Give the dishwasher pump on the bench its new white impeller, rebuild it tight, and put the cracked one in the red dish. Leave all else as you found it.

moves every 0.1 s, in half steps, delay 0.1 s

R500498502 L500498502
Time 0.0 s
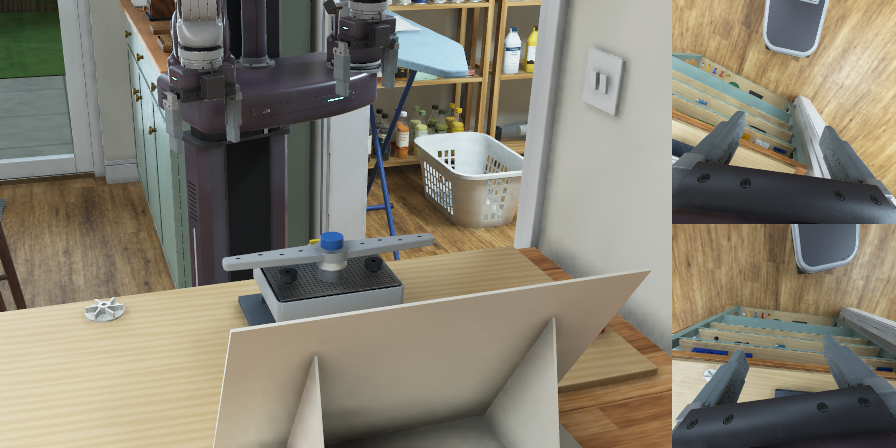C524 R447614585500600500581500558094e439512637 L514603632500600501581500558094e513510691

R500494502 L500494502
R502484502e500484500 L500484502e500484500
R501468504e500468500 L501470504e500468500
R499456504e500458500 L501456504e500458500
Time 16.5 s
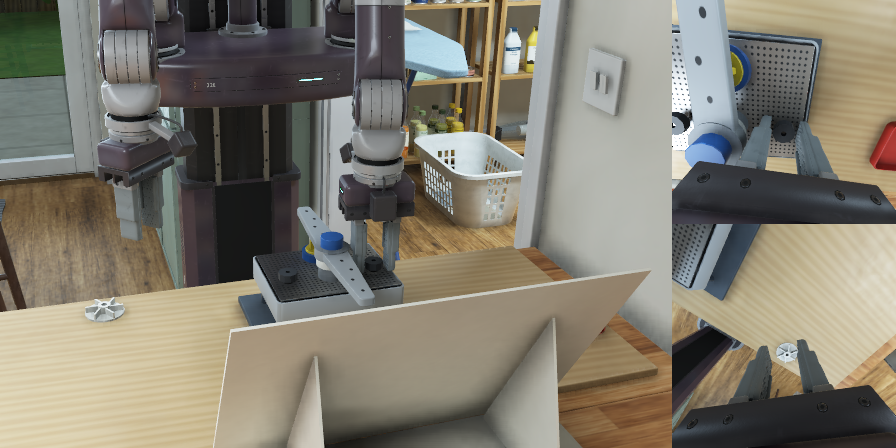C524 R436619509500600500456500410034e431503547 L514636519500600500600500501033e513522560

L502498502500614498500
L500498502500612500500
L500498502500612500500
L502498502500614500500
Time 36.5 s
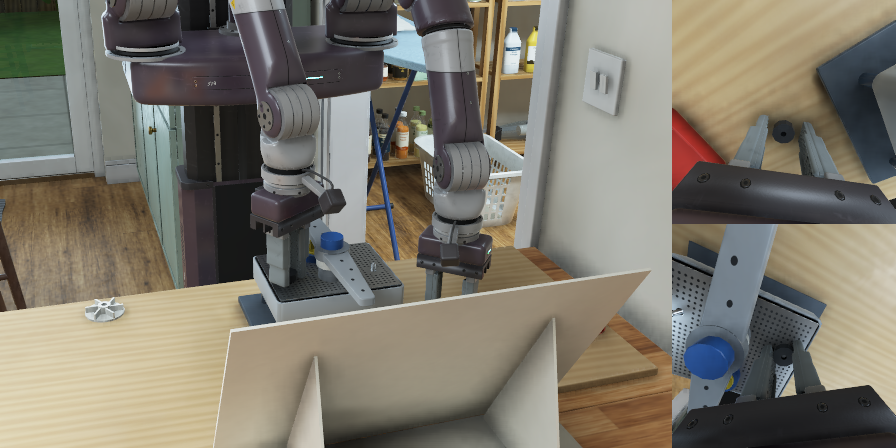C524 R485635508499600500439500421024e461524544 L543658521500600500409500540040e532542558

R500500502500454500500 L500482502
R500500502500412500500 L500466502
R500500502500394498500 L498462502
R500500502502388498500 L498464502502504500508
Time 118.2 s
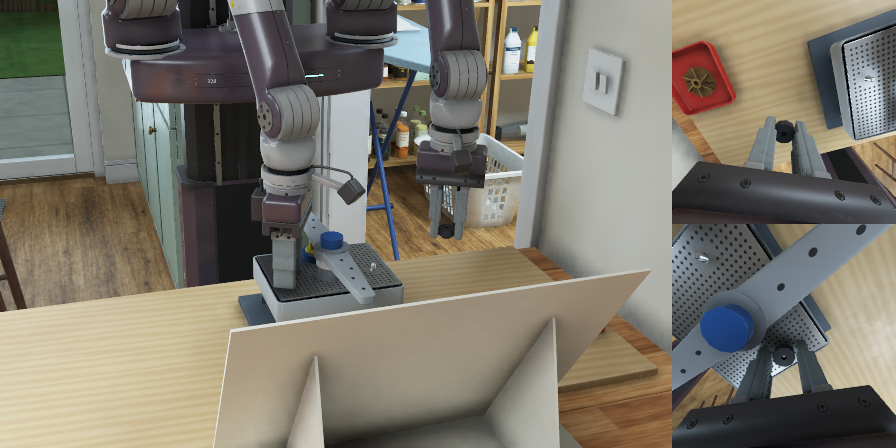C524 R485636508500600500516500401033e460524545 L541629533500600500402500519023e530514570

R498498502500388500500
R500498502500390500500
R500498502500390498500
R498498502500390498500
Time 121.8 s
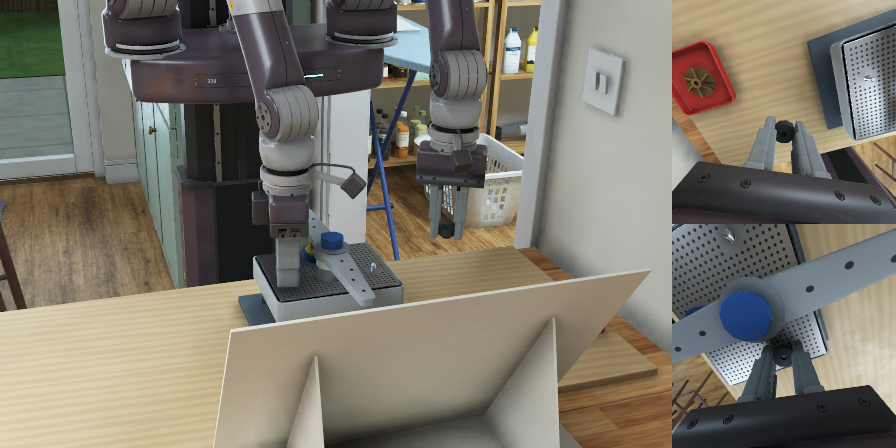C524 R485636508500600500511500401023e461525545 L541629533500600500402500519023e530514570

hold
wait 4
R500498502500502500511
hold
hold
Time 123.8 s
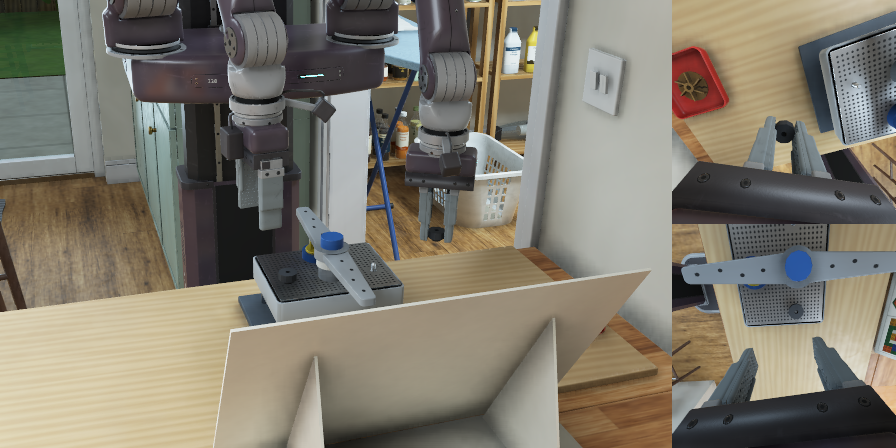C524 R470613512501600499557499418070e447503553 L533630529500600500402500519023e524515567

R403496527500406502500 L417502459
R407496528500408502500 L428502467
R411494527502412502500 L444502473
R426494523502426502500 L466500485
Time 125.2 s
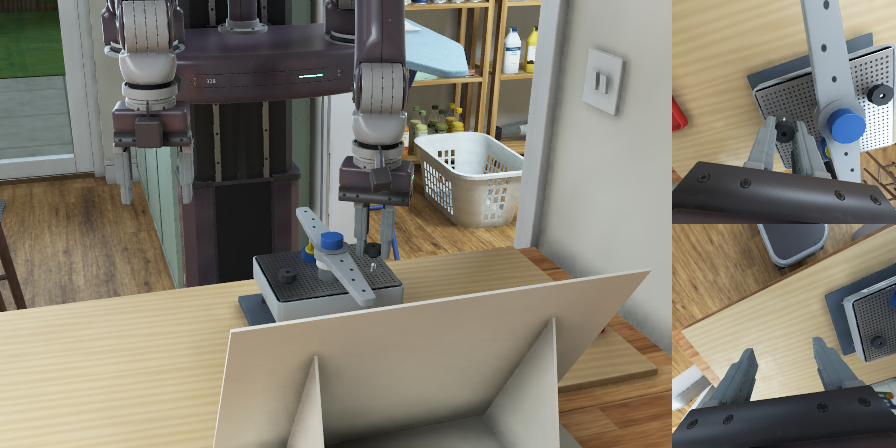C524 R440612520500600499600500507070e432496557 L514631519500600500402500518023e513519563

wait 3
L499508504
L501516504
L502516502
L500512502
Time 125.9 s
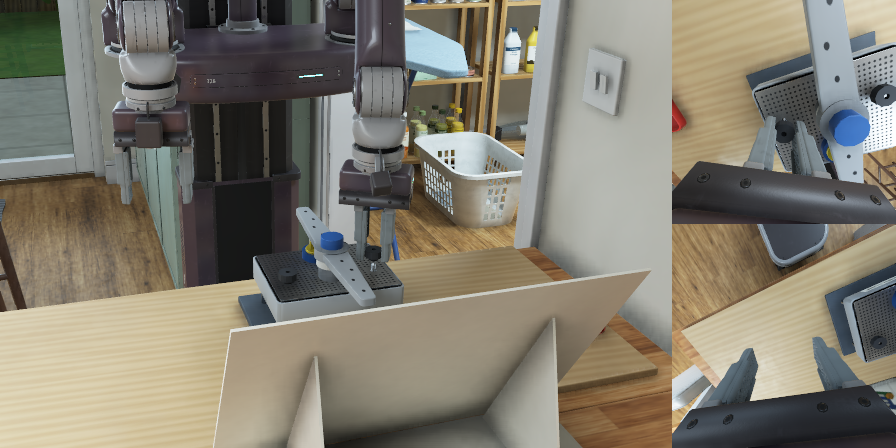C524 R440612520500600499600500507070e432496557 L514633519500600500402500518023e514521562

hold
hold
L502498502
hold
hold
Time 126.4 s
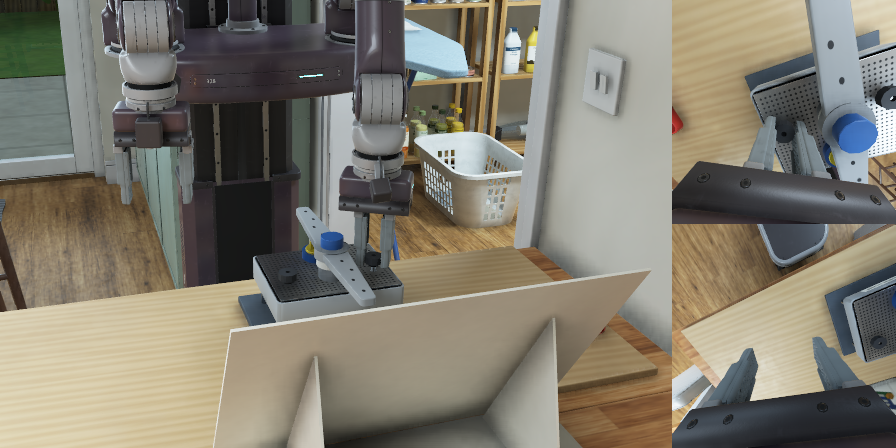C524 R440612520500600499600500507070e432496557 L514635519500600500402500518023e514522562

hold
L500506502
L499510504500508500500
L499508504500548500500
L501502504500588500500
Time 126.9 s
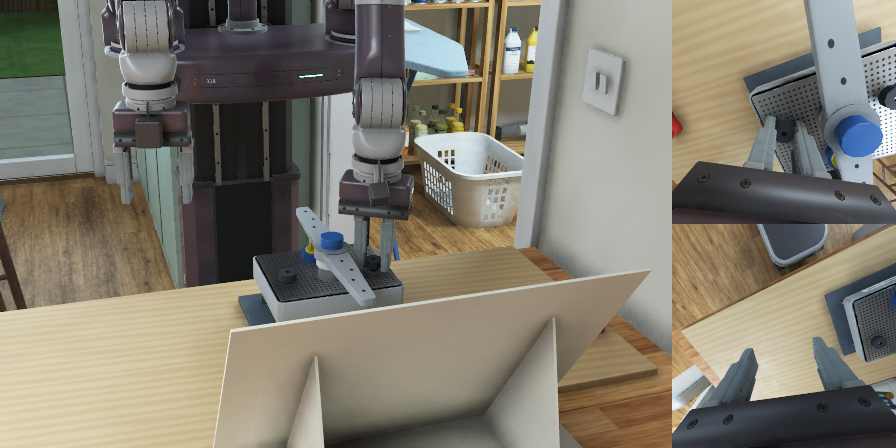C524 R440612520500600499600500507070e432496557 L514636519500600500405500532023e513523562

L501502504500608500500
L501502504500614500500
L501502504500614498500
L501502504500614498500
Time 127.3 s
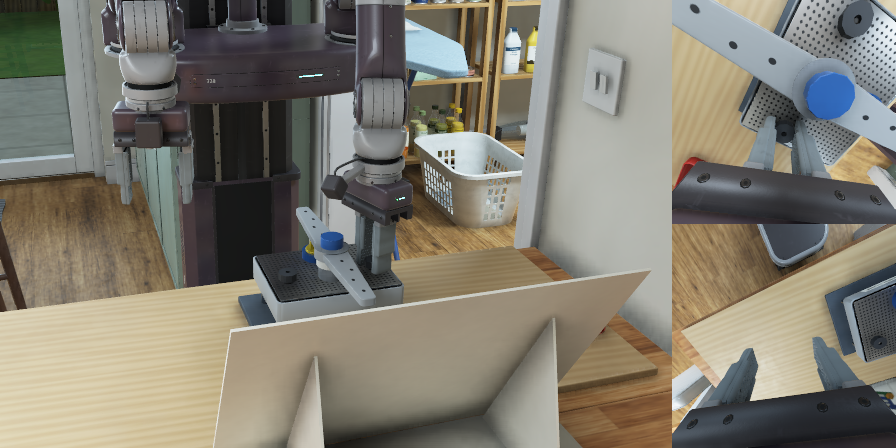C524 R440612520500600499600500507070e432496557 L514636519499600500458500591023e514523562

L501502504500616498500
L501502504500614498500
L501502504500614498500
L501502504500614498500
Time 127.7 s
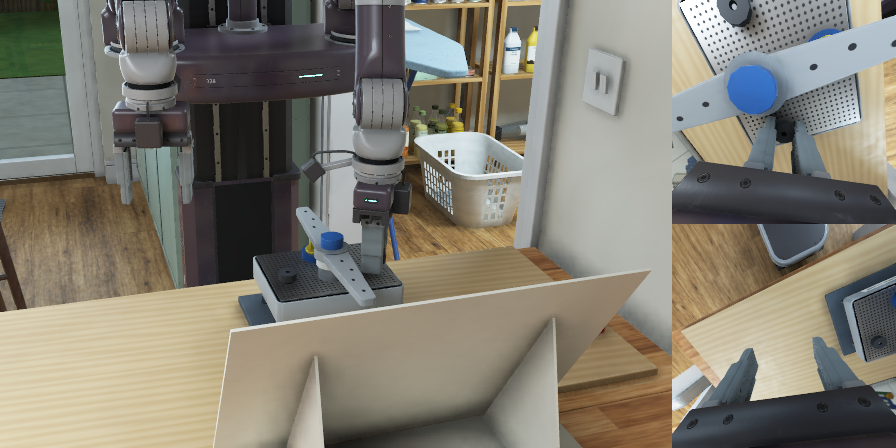C524 R440612520500600499600500507070e432496557 L514636519500600501539500592023e514523561

L501502504500614498500
L501502504500612498500
L501500504500616498500
L501500504498614498500
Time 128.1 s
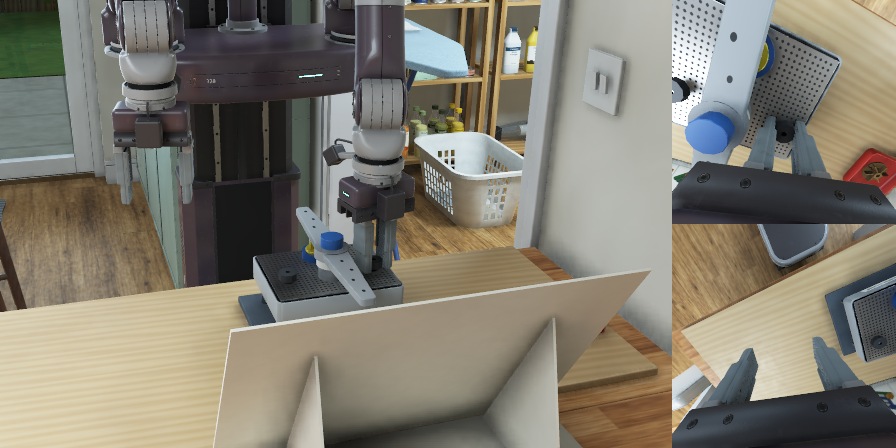C524 R440612520500600499600500507070e432496557 L514636519500600501595500532023e513523561

L501500504498614498500
L501500504500612498500
L501500504500612498500
L501500504500614498500
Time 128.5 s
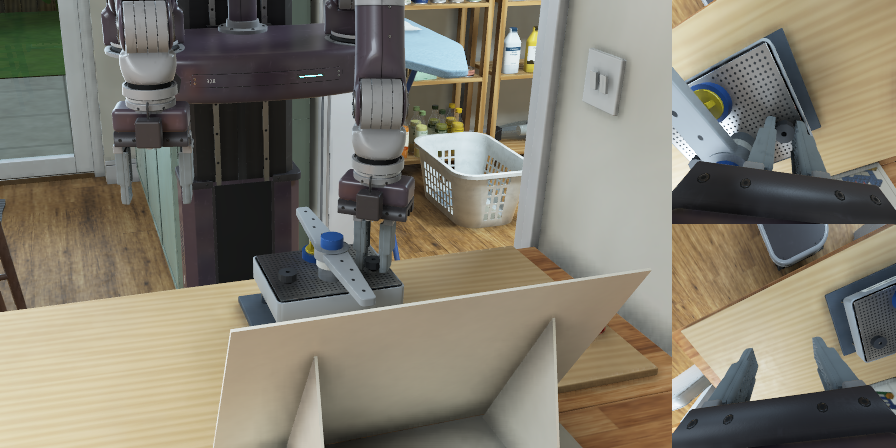C524 R440612520500600500600500507070e432496557 L514636519500600500587500451023e513523562

L501500504498614498500
L501500504498612498500
L501500504498612498500
L501500504498614498500
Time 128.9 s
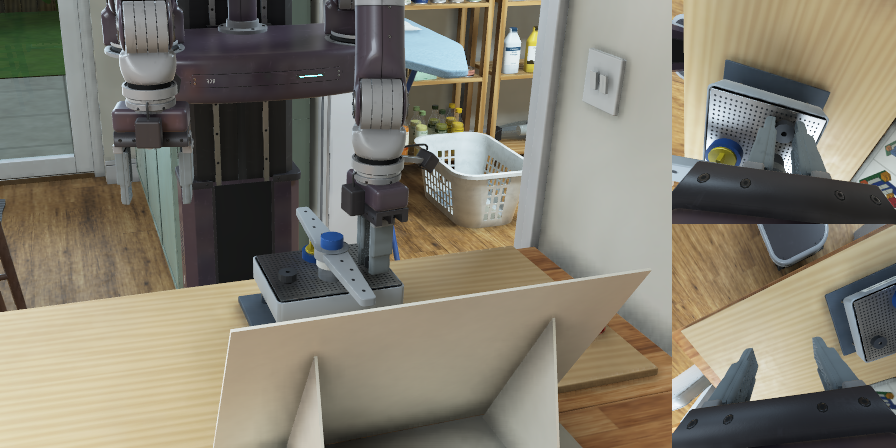C524 R440612520500600500600500507070e432496557 L514636519500600500511500401023e513523562

L501500504498614498500
L501500504498612498500
L501500504498612498500
L501500504498614498500
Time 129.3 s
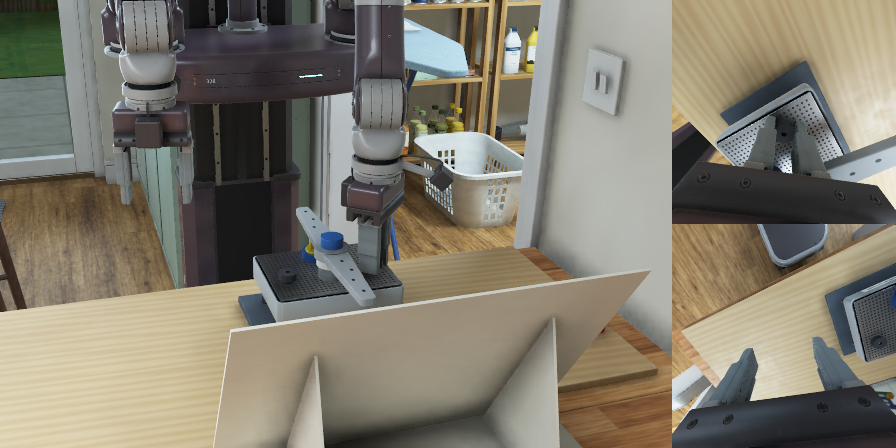C524 R440612520500600499600500507070e432496557 L514636519500600500434500425023e513523562

L501500504498614500500
L501500504500604500510
L501498504500566500500
L501498504500524500500
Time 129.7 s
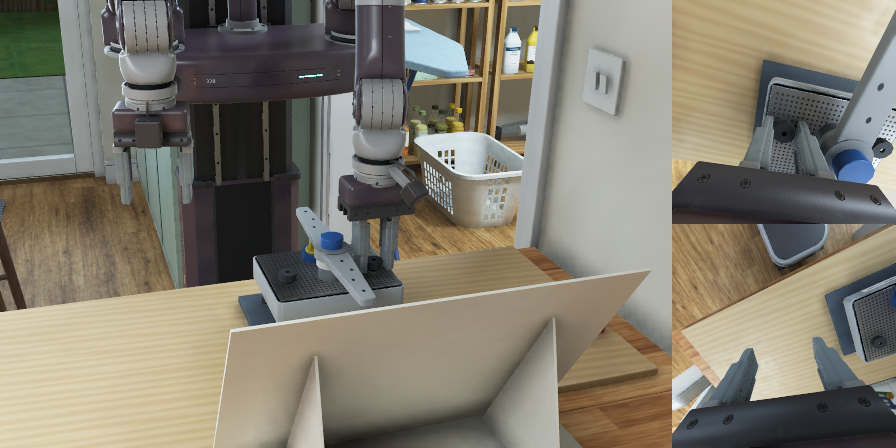C524 R440612520500600499600500507070e432496557 L514636519500600500403500475033e514523562

L502496502498504500500
hold
hold
L500500502500492500500
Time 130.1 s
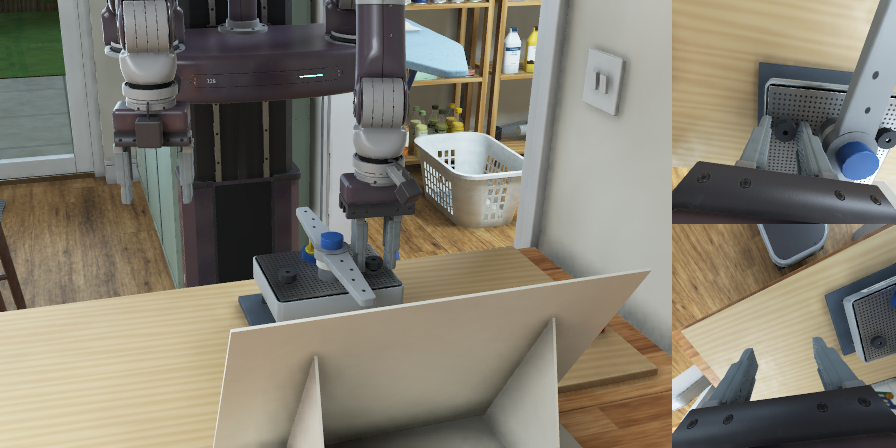C524 R440612520500600499600500507070e432496557 L515636519500600499403500477033e514523562

L500498502500454500500
L500498502500412500500
L500498502500392500500
L500498502500386502500
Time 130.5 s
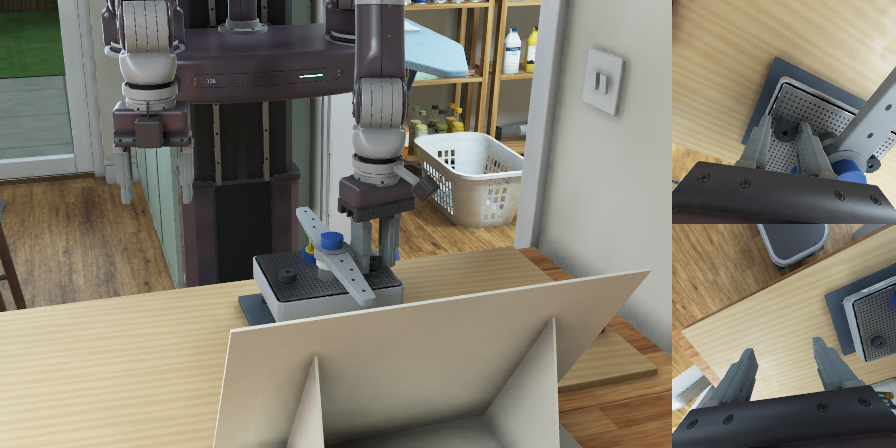C524 R440612520500600499600500507070e432496557 L514636519500600500429500430033e513523562

L500498502500388502500
L502498502500386500500
L502500502500388500500
L500500502500386500500
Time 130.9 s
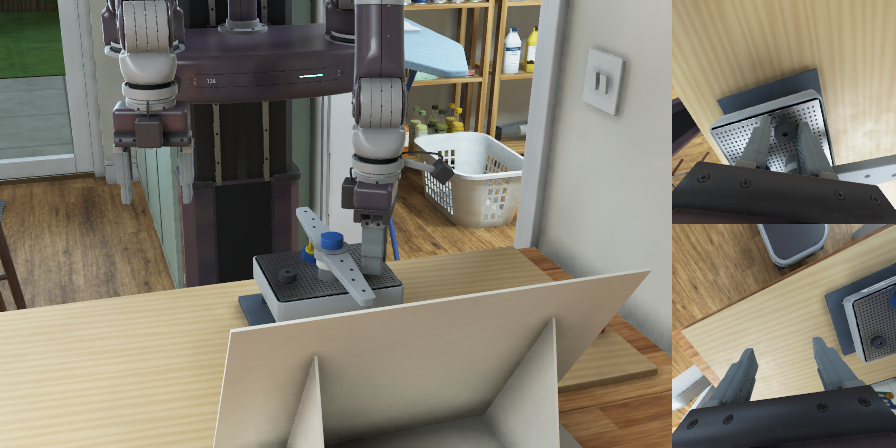C524 R440612520500600499600500507070e432496557 L515636519500600500504500400033e513523562

L500498502500386502500
L500498502500388502500
L502498502500388500500
L502498502500388500500
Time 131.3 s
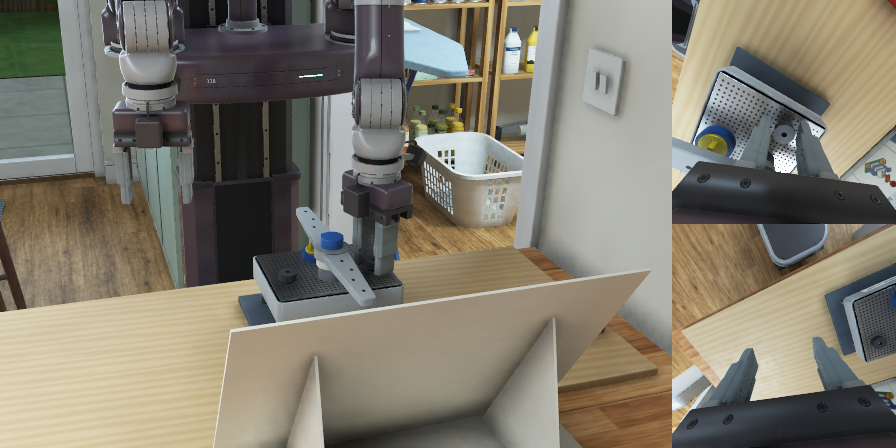C524 R440612520500600499600500507070e432496557 L515636519501600500577500436033e513523562

L499498504500386502500
L499498504500388502500
L500498502500388500500
L500498502500388500500
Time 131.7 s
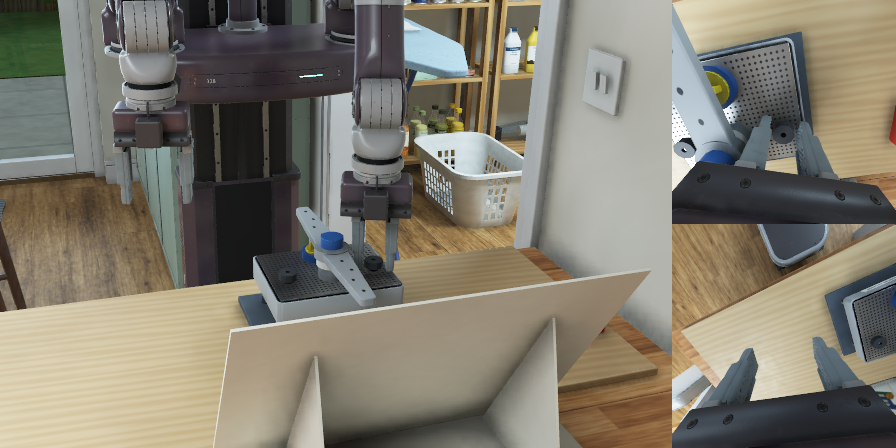C524 R440612520500600499600500507070e432496557 L514636519500600501599499514033e513523562

L500498502500386502500
L502498502500386502500
L502498502500386500500
L500500502500388500500
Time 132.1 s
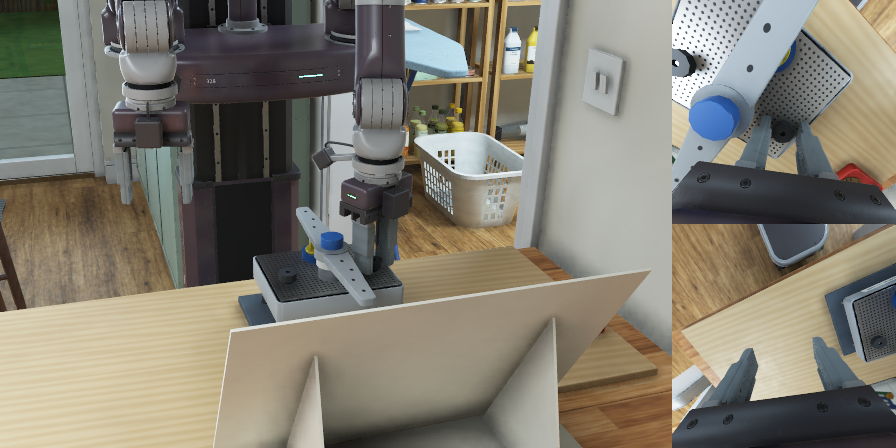C524 R440612520500600499600500507070e432496557 L515636519500600501555499584033e513523562

L500498502498388502500
L500498502498388502500
L500498502500386500500
L499498504500388500500
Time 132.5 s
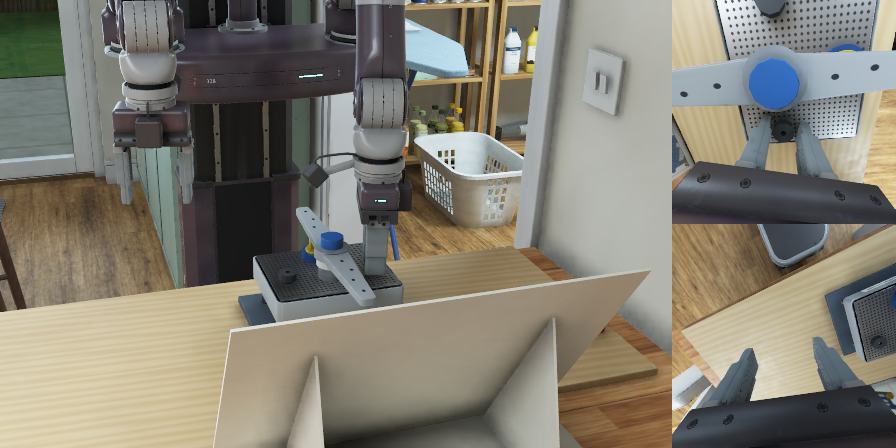C524 R440612520500600499600500507070e432496557 L514636519500600501465499594033e514523562

L500498502500388502500
L500498502500386502500
L502498502500386500500
L502498502500396500500
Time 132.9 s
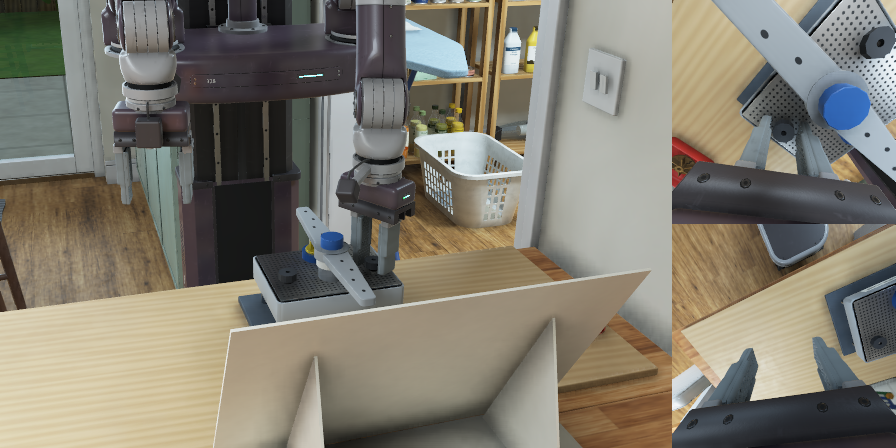C524 R440612520500600499600500507070e432496557 L514636519499600500411499546033e514523562

L500498502500434500500
L500500502500476500500
hold
hold
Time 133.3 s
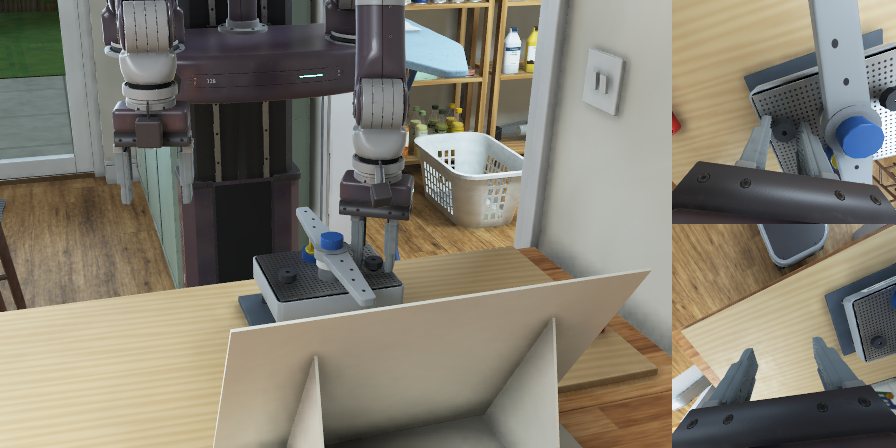C524 R440612520500600499600500507070e432496557 L514636519500600500402500518033e514523562

L500496502498500500467
hold
L500496502500500500500
L500496502500508500500
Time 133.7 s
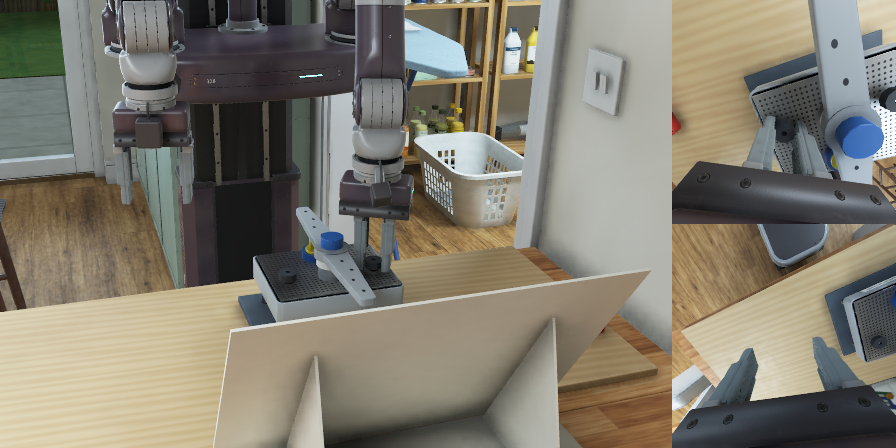C524 R440612520500600500600500507070e432496557 L514636519500600500402500518025e513523562

L500498502500544500500
L500498502500582500500
L500498502500600500500
L500498502500604500500
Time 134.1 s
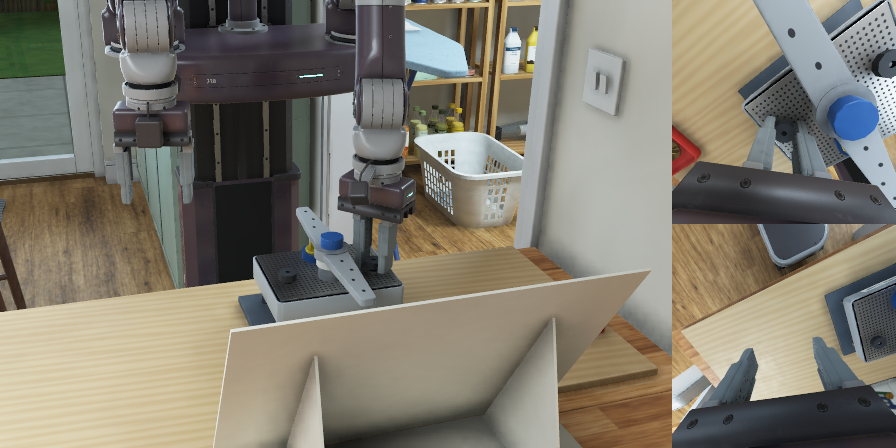C524 R440612520500600499600500507070e432496557 L514636519499600500422500563025e514523562

L500498502500606498500
L500498502500604498500
L500498502500606498500
L500498502500606500500
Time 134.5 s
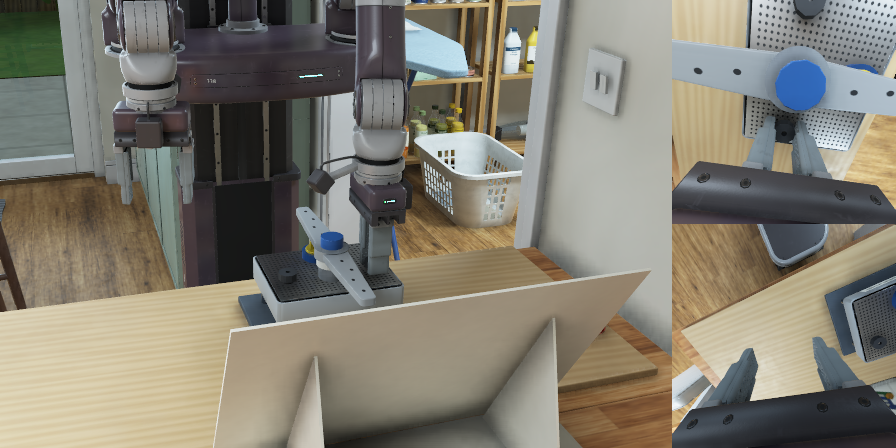C524 R440612520500600499600500507070e432496557 L514636519500600501490499599025e513524562

L500498502500606500500
L499498504500606500500
L499498504500604500500
L499498504500604500500
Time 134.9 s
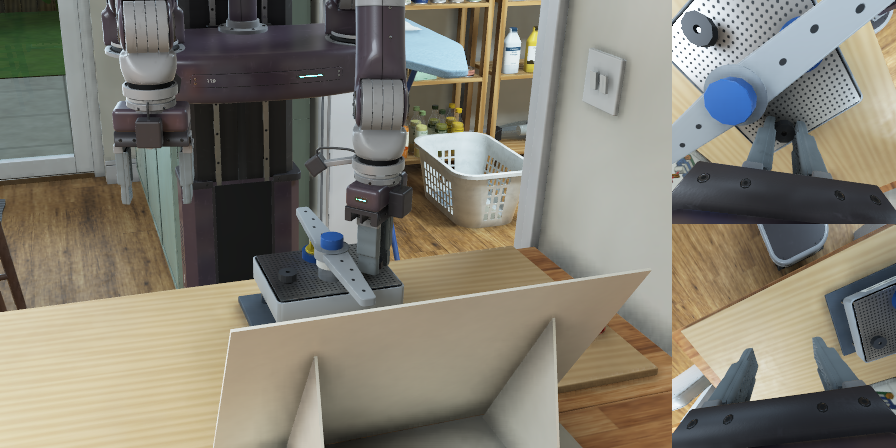C524 R440612520500600500600500507070e432496557 L514636519500600501563500578025e513524562

L499498504500606498500
L499498504498606498500
L499498504500606500500
L501498504500606498500
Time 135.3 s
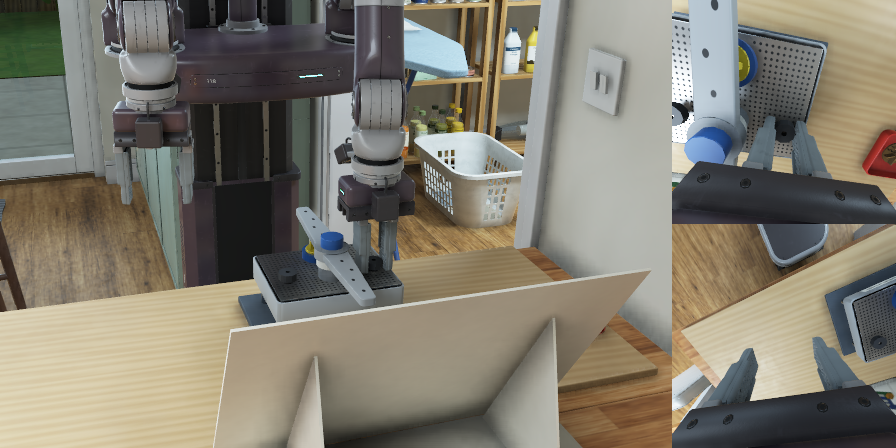C524 R440612520500600499600500507070e432496557 L514636519500600500600500501025e513523562

L501498504500604498500
L501498504500606498500
L501498504500606498500
L501498504500604498500
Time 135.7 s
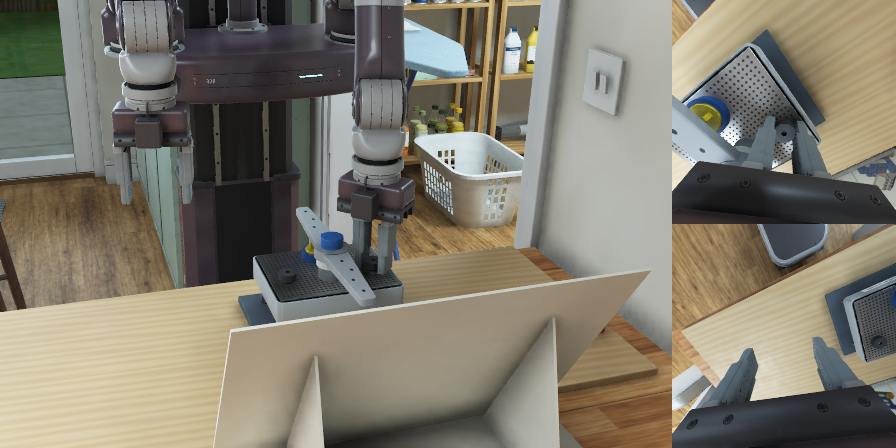C524 R440612520500600500600500507070e432496557 L514636519500600500578500438025e513523562

L501498504500606498500
L502498502498604498500
L502498502498606498500
L502498502498606498500
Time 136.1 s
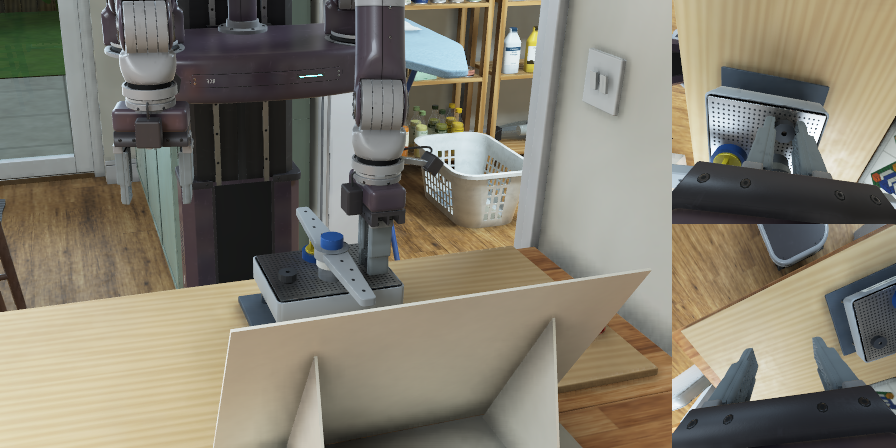C524 R440612520500600499600500507070e432496557 L514636519499600500511501401025e513524562

L502498502498606498500
L502498502498606498500
L502498502498606498500
L502498502498604500500
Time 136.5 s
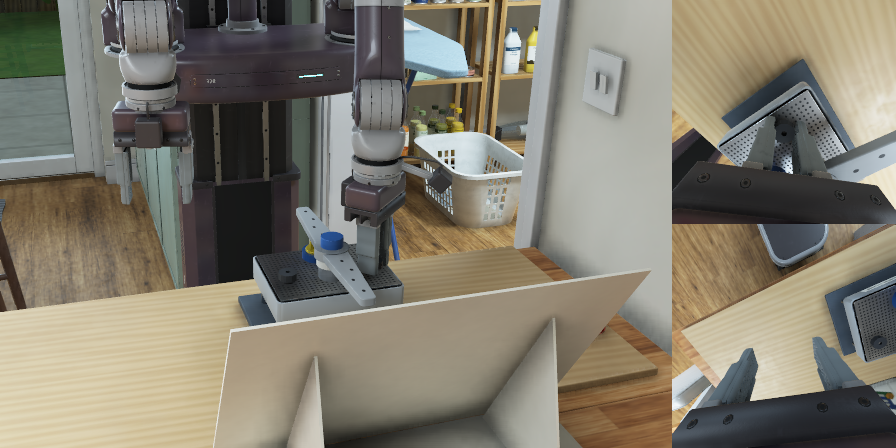C524 R440612520500600499600500507070e432496557 L514636519500600500431500428025e513524562

L502498502498604500500
L502498502498598500510
L502498502498564500508
hold
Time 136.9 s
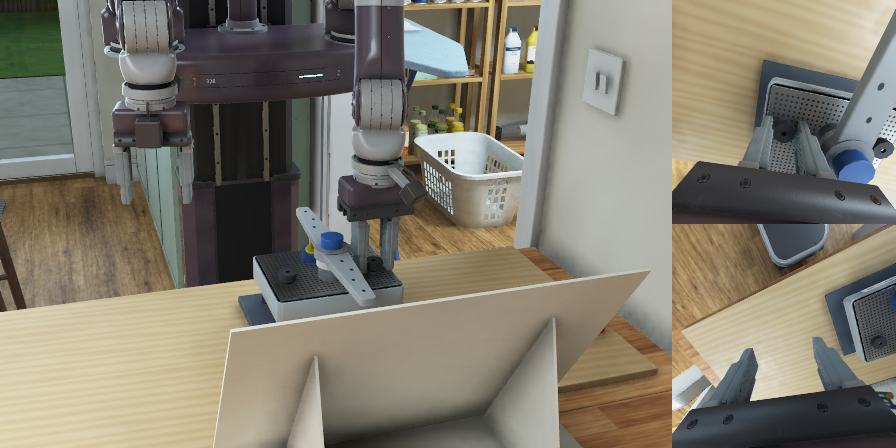C524 R440612520500600499600500507070e432496557 L514636519500600500403500475035e513523562

L500498502
L500498502500492500500
L500498502500454500500
L500498502500412502500
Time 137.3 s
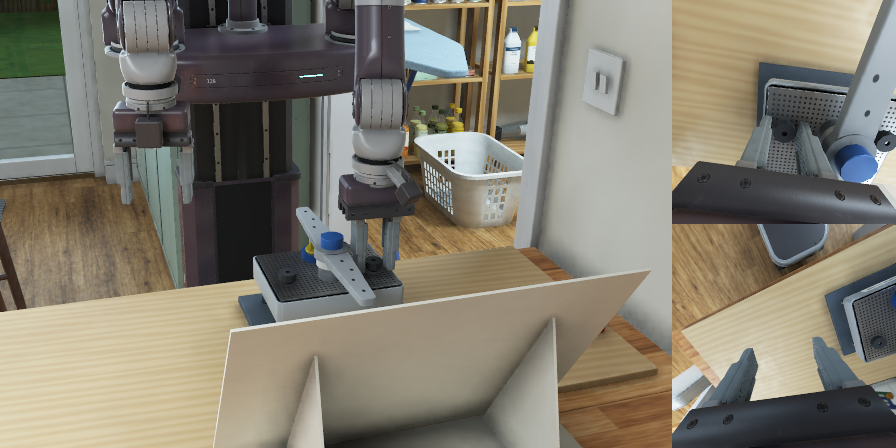C524 R440612520500600499600500507070e432496557 L514636519500600500407500464033e513523562

L500498502500390502500
L502498502500388500500
L502498502500386500500
L500498502500386500500
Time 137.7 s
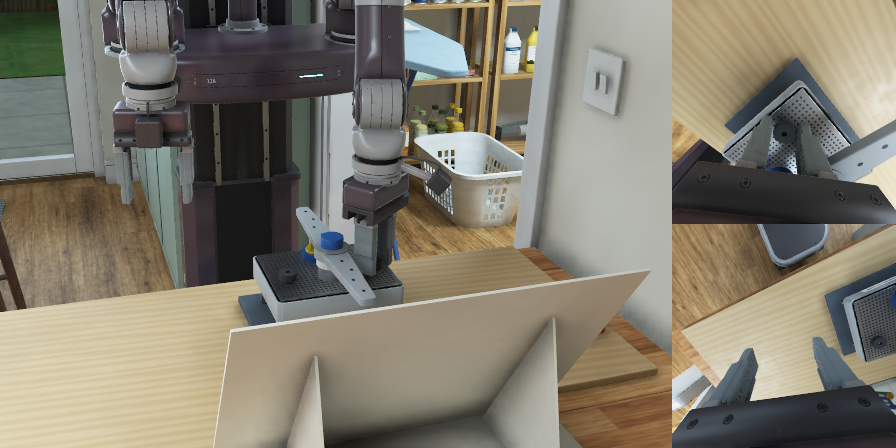C524 R440612520500600499600500507070e432496557 L515636519500600500463500407033e513523562

L500498502500386500500
L500498502500388502500
L502498502500388502500
L501498504500388500500
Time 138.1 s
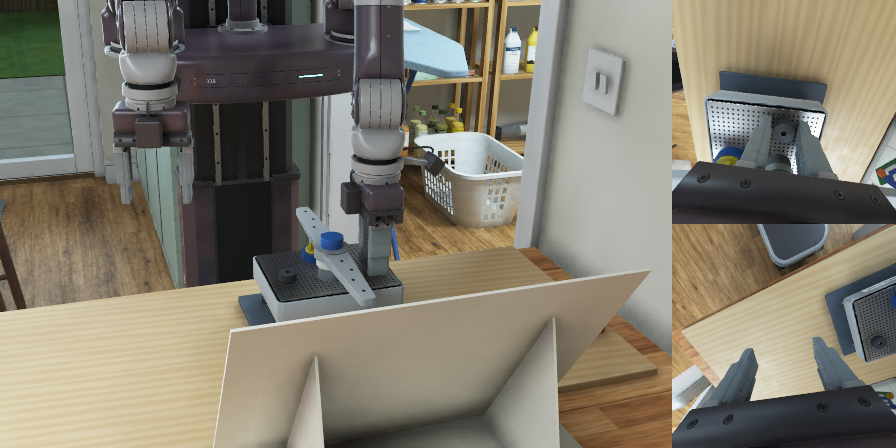C524 R440612520500600499600500507070e432496557 L514636519500600500545500411033e513523562

L499498504500388500500
L500498502500388502500
L500498502500388502500
L502500502500386500500
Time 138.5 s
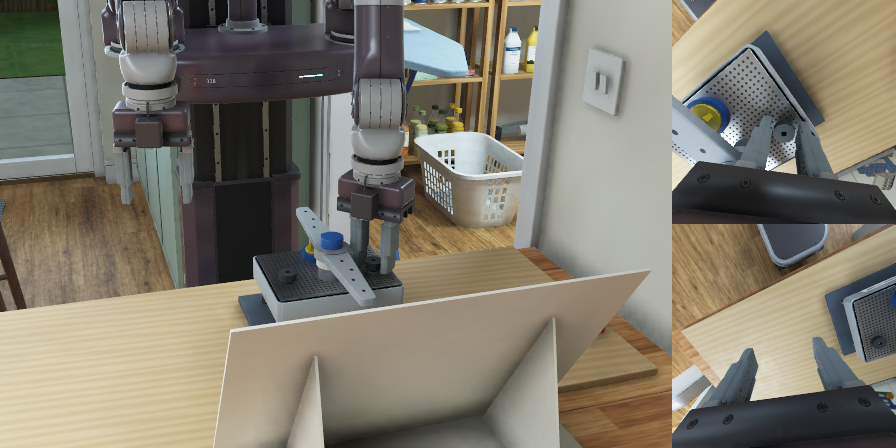C524 R440612520500600499600500507070e432496557 L514636519500600500599500483033e513523562

L500500502500386500500
L500498502500388502500
L500498502500388502500
L502498502500388500500
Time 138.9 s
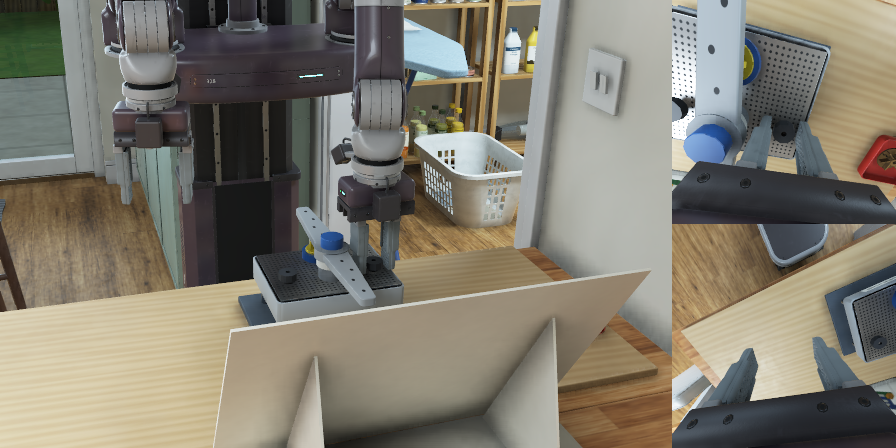C524 R440612520500600499600500507070e432496557 L514636519500600501585500553033e513524562

L500498502500386500500
L500498502498386502500
L500498502498388502500
L500498502500388500500
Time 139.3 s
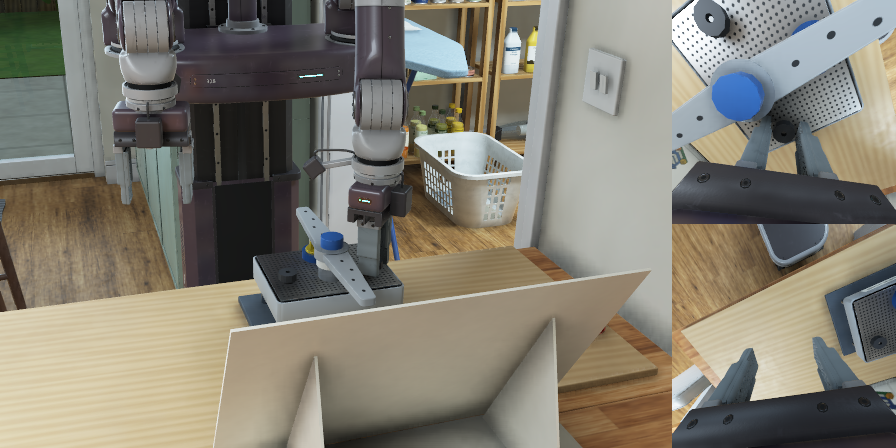C524 R440612520500600499600500507070e432496557 L514636519500600500506500600033e514524562

L500498502500388500500
L500498502500388502500
L502498502500388502500
L502498502500388500500
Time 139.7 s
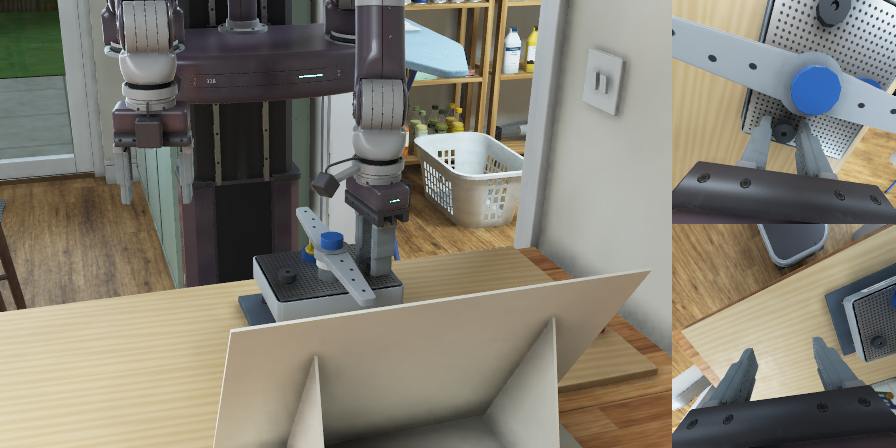C524 R440612520500600499600500507070e432496557 L514636519499600500438499578033e514524562

L500498502500388500500
L499498504500394500500
L499498504500432500500
hold
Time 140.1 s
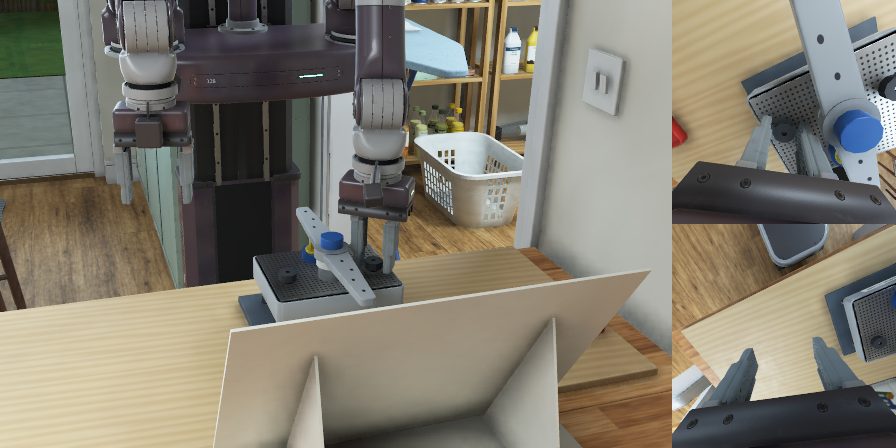C524 R440612520500600499600500507070e432496557 L514636519500600500402500520033e513523562

L500498502498496500500
hold
hold
L502498502500502500468
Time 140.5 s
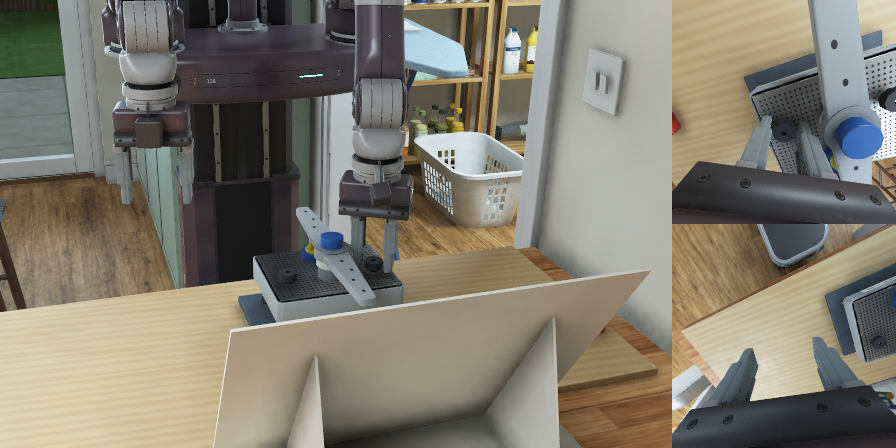C524 R440612520500600499600500507070e432496557 L514636519500600500402500518033e513523562

hold
hold
hold
L500500502500506500500
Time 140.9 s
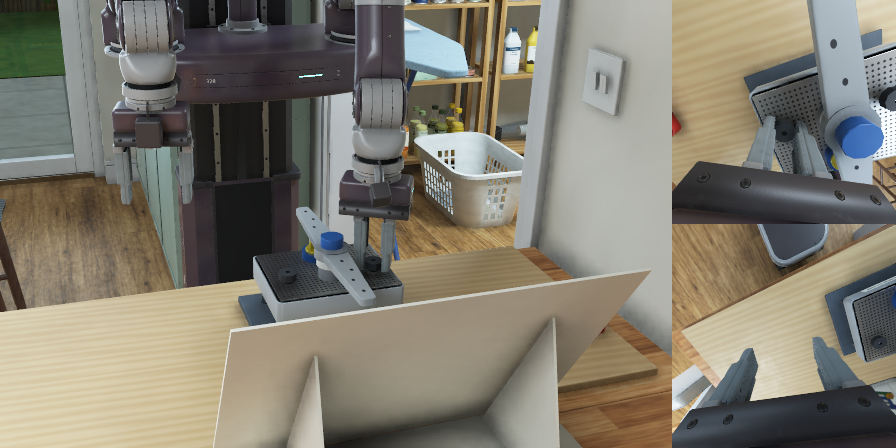C524 R440612520500600499600500507070e432496557 L514636519500600500402500518025e513523562

L500500502500542500500
L500500502500582500500
L500500502500602500500
L500500502500604498500
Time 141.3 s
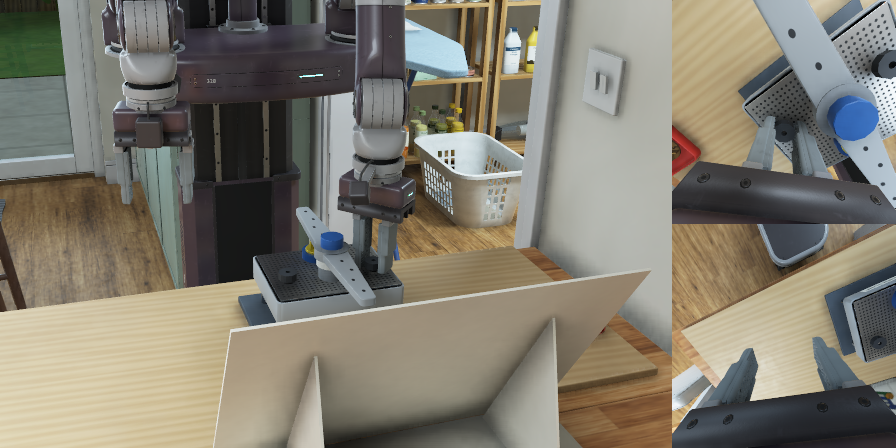C524 R440612520500600499600500507070e432496557 L514636519499600500423500564025e514523562

L500500502500604498500
L500500502500606498500
L500500502500606498500
L500500502500606498500
